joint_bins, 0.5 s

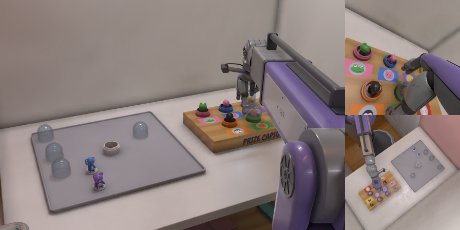R joints 61 87 139 -3 -50 4, 417 -633 110, 0 -1 -100, 45 -89 0, 86, tips 15 -3 122, 24 98 121, 7 98 123, -8 32 78, -18 32 70. Torso joints 641. Base. Camera 60 447 605, 44 -78 -43, -87 -49 0

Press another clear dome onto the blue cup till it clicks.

92 126 98 105 127 168 236 128 128 128 128 128 128 128 128 128 128 128 128 128 128 127 128 128 128 128
